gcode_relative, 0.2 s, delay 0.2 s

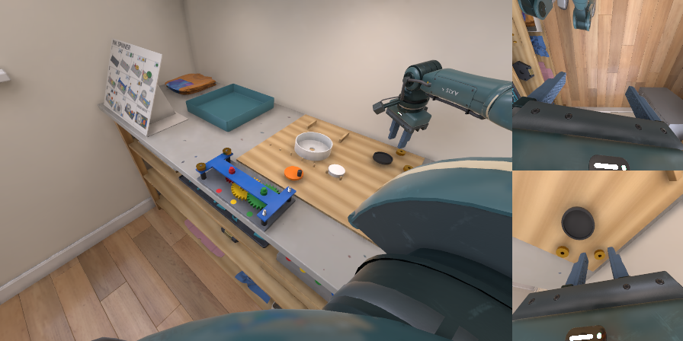R 295 -749 75, -2 -22 -97, 91 -41 7, 37. L 289 269 150, 0 0 -100, 0 100 0, 110. Base. Head -36 42. Camera 97 -49 455, 60 -44 -67, -59 -81 0

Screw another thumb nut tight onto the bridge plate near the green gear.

T1 G91 G1 X-3.0 Y-6.9 Z-0.1 A-0.6 B0.7 C3.1 S36.9
